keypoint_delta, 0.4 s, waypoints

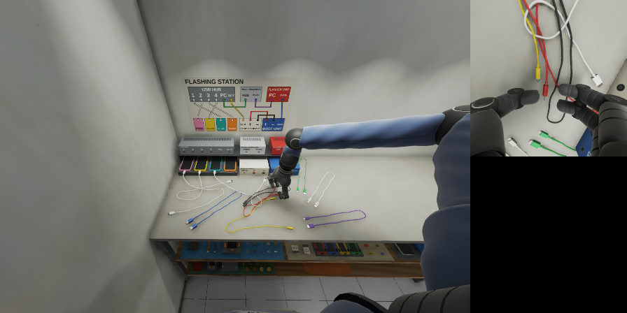R 232 714 548, -2 100 10, -26 -10 96, 29, tips 0 -27 158, 15 25 160, -15 25 160. Base. Camera 758, 0 65 76, 100 0 0

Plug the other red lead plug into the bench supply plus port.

R517523503497498509502501488t500505500i500496500m500497500 B500500500
